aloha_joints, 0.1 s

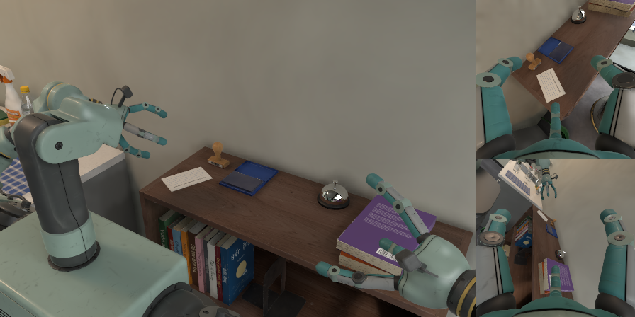R joints 63 116 -57 123 -10 70 146, 286 -316 265, 35 93 -7, 90 -31 32, 142, tips 0 -82 147, 71 41 147, -71 41 147. L joints 48 73 -17 121 -102 76 -94, 481 291 171, 62 -60 -51, -54 -80 27, 116, tips 0 68 147, 56 -33 147, -56 -33 147. Torso joints 417. Camera -230 -449 689, 71 49 -51, 56 -83 -2
[0.836, 1.281, -0.292, 2.109, -1.787, 1.322, -1.645, 0.82, 0.000, 0.068, 0.147, 0.056, -0.033, 0.147, -0.056, -0.033, 0.147, 1.105, 2.029, -0.991, 2.140, -0.180, 1.227, 2.540, 1.00, 0.000, -0.082, 0.147, 0.071, 0.041, 0.147, -0.071, 0.041, 0.147, 0.417]

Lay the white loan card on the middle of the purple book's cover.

[1.153, 1.179, -0.569, 2.058, -2.030, 1.634, -1.685, 0.81, 0.000, 0.066, 0.147, 0.057, -0.033, 0.146, -0.057, -0.033, 0.146, 1.106, 2.029, -0.993, 2.140, -0.180, 1.228, 2.538, 1.00, 0.000, -0.082, 0.147, 0.071, 0.041, 0.147, -0.071, 0.041, 0.147, 0.418]
